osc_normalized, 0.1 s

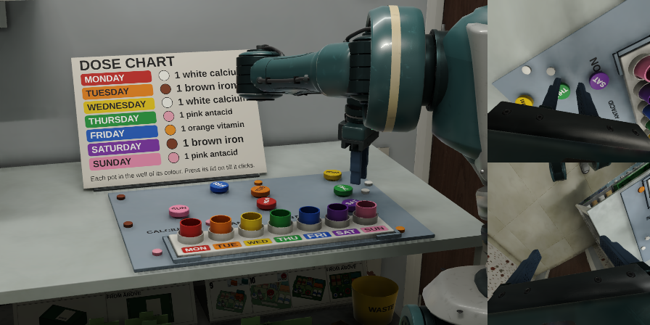R 396 -129 239, 0 0 -100, 0 100 0, 110. L 511 217 60, 0 -1 -100, -93 36 0, 30. Base. Camera -1117 333 641, 94 7 -32, 8 -100 1

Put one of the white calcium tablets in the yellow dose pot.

[0.000, 0.000, 0.000, 0.000, 0.000, 0.000, -1.00, 0.071, -0.039, -0.027, -0.008, 0.004, 0.035, 0.45, 0.000, 0.000, 0.000]
